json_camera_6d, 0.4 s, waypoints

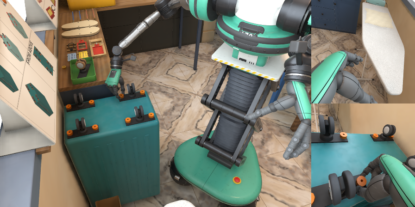R -178 -43 1279, 24 78 58, -44 62 -65, 12, tips 14 29 124, 15 66 126, 7 45 63, -10 42 56, -22 42 50. L 270 73 588, -66 68 32, -51 -71 48, 96, tips 15 12 123, 21 -106 124, 4 -106 125, -13 -107 122, -28 -104 102. Base. Camera 1568, -2 -73 -68
{"right": {"position": [-0.178, -0.043, 1.279], "rotation": [0.866, 0.095, -0.491, -0.439, 0.616, -0.655], "gripper": 0.012, "thumb": [0.014, 0.029, 0.124], "index": [0.015, 0.066, 0.126], "middle": [0.007, 0.045, 0.063], "ring": [-0.010, 0.042, 0.056], "little": [-0.022, 0.042, 0.050]}, "left": {"position": [0.270, 0.073, 0.588], "rotation": [-0.552, -0.154, -0.820, -0.511, -0.715, 0.478], "gripper": 0.096, "thumb": [0.015, 0.012, 0.123], "index": [0.021, -0.106, 0.124], "middle": [0.004, -0.106, 0.125], "ring": [-0.013, -0.107, 0.122], "little": [-0.028, -0.104, 0.102]}, "base": [0.000, 0.000, 0.000]}

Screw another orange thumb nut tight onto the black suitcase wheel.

{"right": {"position": [-0.177, -0.042, 1.279], "rotation": [0.873, -0.473, 0.118, 0.424, 0.618, -0.662], "gripper": 0.018, "thumb": [0.014, 0.024, 0.124], "index": [0.015, 0.070, 0.126], "middle": [0.007, 0.045, 0.063], "ring": [-0.010, 0.042, 0.056], "little": [-0.022, 0.041, 0.051]}, "left": {"position": [0.269, 0.073, 0.588], "rotation": [-0.552, -0.153, -0.819, -0.511, -0.714, 0.478], "gripper": 0.096, "thumb": [0.015, 0.012, 0.123], "index": [0.021, -0.106, 0.124], "middle": [0.004, -0.106, 0.125], "ring": [-0.013, -0.107, 0.122], "little": [-0.028, -0.104, 0.102]}, "base": [0.000, 0.000, 0.000]}
